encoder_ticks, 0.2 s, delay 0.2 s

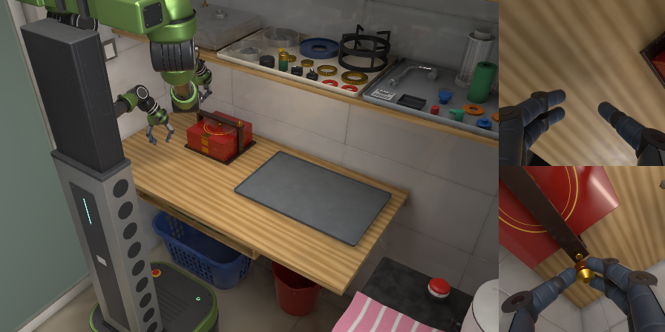R joints -39 35 65 -28 -82 -108, 592 160 204, -5 19 -98, -86 49 14, 9, tips 0 -13 144, 12 13 146, -12 14 146. L joints 7 -22 116 34 -71 121, 364 198 94, 0 0 -100, 67 -74 0, 38, tips 0 28 146, 12 -27 146, -12 -27 147. Torso joints 753. Base. Camera -796 -1097 1183, 66 47 -59, 57 -82 -1
1605,2451,2784,1733,1117,817,9,0,-13,144,12,13,146,-12,14,146,2127,1795,3367,2430,1236,3419,38,0,28,146,12,-27,146,-12,-27,147,753,0,0,2048

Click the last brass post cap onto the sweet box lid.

1608,2452,2772,1740,1121,816,0,0,9,133,12,-7,137,-12,-6,137,2127,1794,3367,2430,1236,3419,37,0,28,146,12,-27,146,-12,-27,147,753,0,0,2048
